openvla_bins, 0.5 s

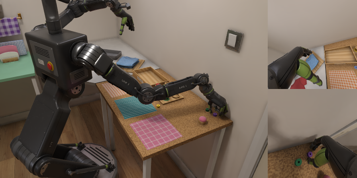R 453 128 1135, 4 84 53, 92 17 -35, 34, tips 15 23 125, 24 71 126, 6 72 126, -10 40 66, -21 39 60. L -44 -368 1303, 1 85 52, -62 42 -67, 96, tips 15 12 123, 21 -106 124, 4 -106 125, -13 -107 122, -28 -104 102. Base. Camera 731, -1 -85 -52

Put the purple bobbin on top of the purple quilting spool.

128 132 130 128 128 128 88 128 128 128 128 128 128 128 128 128 128 128 128 128 128 128 128 128 128 128 128 128 255 128 128 128 128 128 128 128 128 128 128 128 128 128 128 128 128 128 128
